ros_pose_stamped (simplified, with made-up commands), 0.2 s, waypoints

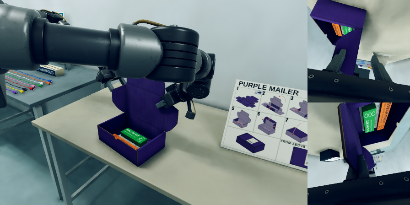R 606 -115 192, -19 74 -64, -97 -24 2, 3. L 548 120 176, 16 -75 -65, 97 22 -2, 62. Base. Camera 176 -698 567, 50 74 -45, 83 -56 2
right_pose: {position: {x: 0.6059, y: -0.1151, z: 0.1920}, orientation: {x: -0.710, y: 0.563, z: 0.338, w: 0.255}}
right_gripper: {position: 0.0028}
left_pose: {position: {x: 0.5479, y: 0.1197, z: 0.1762}, orientation: {x: 0.562, y: 0.713, z: -0.269, w: 0.322}}
left_gripper: {position: 0.0621}
base: {forward: 0.0000, left: 0.0000, turn_left: 0.000}

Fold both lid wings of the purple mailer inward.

right_pose: {position: {x: 0.6062, y: -0.1134, z: 0.1917}, orientation: {x: -0.709, y: 0.565, z: 0.335, w: 0.256}}
right_gripper: {position: 0.0001}
left_pose: {position: {x: 0.5458, y: 0.0978, z: 0.1769}, orientation: {x: 0.561, y: 0.711, z: -0.271, w: 0.327}}
left_gripper: {position: 0.0561}
base: {forward: -0.0002, left: 0.0000, turn_left: 0.000}
